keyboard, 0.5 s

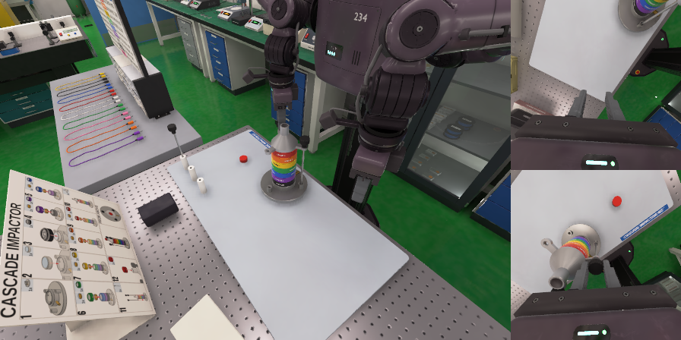R 47 419 629, 0 100 0, -3 0 100, 27. L 186 388 328, 0 100 0, 52 0 85, 35. Base. Camera 652, -5 70 71, 100 7 0

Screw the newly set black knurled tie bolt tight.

R> e60 x27
